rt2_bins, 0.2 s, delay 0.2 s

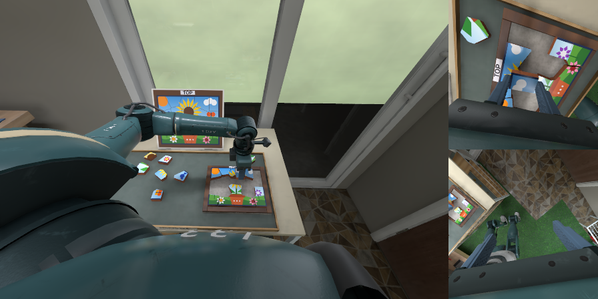R 362 -316 1281, 0 0 -100, 0 -100 0, 110. L 453 190 858, 0 1 -100, -83 -56 0, 49. Base. Head 32 46. Camera 98 43 1370, 59 37 -72, 53 -85 0

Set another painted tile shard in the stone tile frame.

0 128 128 128 128 128 128 0 141 117 123 128 128 125 164 128 128 128 128 128
